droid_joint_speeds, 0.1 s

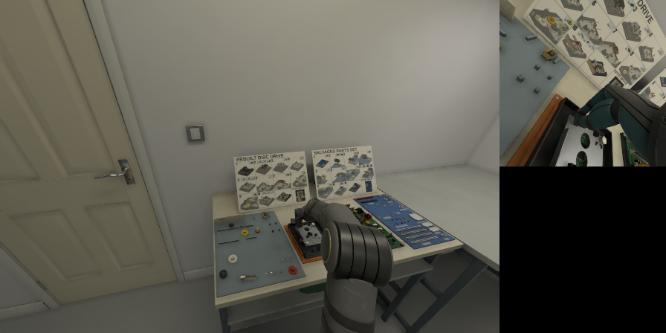R joints 29 24 5 101 23 21 -36, 537 -178 43, 1 -1 -100, 99 -14 1, 0, tips 10 35 105, 14 42 105, 5 37 54. Torso joints 427. Base. Camera 26 143 629, 88 -16 -45, -18 -98 0

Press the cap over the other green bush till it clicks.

[-0.10, -0.22, -0.11, -0.04, -0.11, 0.24, 0.17, 1.00, -0.002, -0.062, 0.010, -0.007, 0.067, 0.020, 0.000, 0.000, 0.016, 0.000, 0.000, 0.000, 0.00]
